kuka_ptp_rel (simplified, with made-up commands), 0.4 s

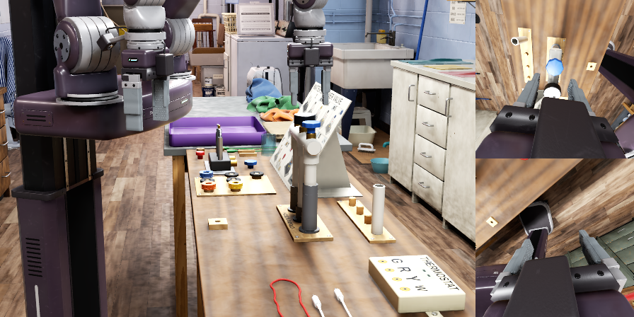R joints 29 -19 29 134 0 36 -28, 234 -284 321, 0 0 -100, 0 -100 0, 94. L joints -13 29 -4 113 0 41 -58, 438 101 311, 2 0 -100, -95 -32 -2, 58. Torso joints 819. Base. Camera 759 -1335 527, -31 92 -23, 95 32 0

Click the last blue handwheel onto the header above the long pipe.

L: PTP_REL {A1 4.95, A2 -4.28, A3 1.45, A4 5.36, A5 0.20, A6 -2.30, A7 11.15}
